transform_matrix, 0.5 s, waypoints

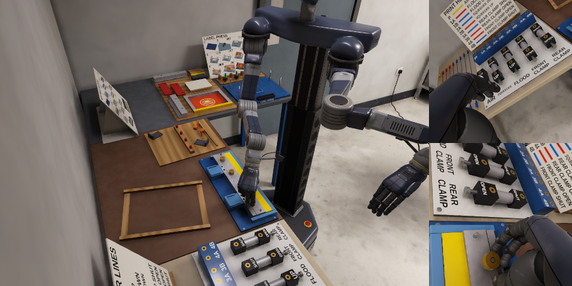R 514 133 62, 1 0 -100, 89 45 1, 13, tips 11 33 122, 25 68 126, 6 54 120, -10 43 56, -22 42 51. L 401 561 273, 0 0 -100, -92 38 0, 96, tips 15 12 123, 21 -106 124, 4 -106 125, -13 -107 122, -28 -104 102. Base. Camera 1258 631 1014, -58 -55 -60, -68 73 -1
right matrix: -0.454 0.891 0.006 0.514 0.891 0.454 0.003 0.133 0.000 0.006 -1.000 0.062; gripper: 0.013; thumb: 0.011 0.033 0.122; index: 0.025 0.068 0.126; middle: 0.006 0.054 0.120; ring: -0.010 0.043 0.056; little: -0.022 0.042 0.051
left matrix: -0.384 -0.923 -0.004 0.401 -0.923 0.384 -0.004 0.561 0.005 0.002 -1.000 0.273; gripper: 0.096; thumb: 0.015 0.012 0.123; index: 0.021 -0.106 0.124; middle: 0.004 -0.106 0.125; ring: -0.013 -0.107 0.122; little: -0.028 -0.104 0.102
base: 0.000 0.000 0.000

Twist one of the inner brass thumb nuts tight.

right matrix: -0.454 0.891 0.004 0.514 0.891 0.454 0.003 0.133 0.001 0.005 -1.000 0.074; gripper: 0.035; thumb: 0.015 0.022 0.125; index: 0.024 0.072 0.125; middle: 0.007 0.072 0.125; ring: -0.010 0.042 0.064; little: -0.021 0.040 0.057
left matrix: -0.384 -0.923 -0.003 0.401 -0.923 0.384 -0.002 0.560 0.003 0.002 -1.000 0.273
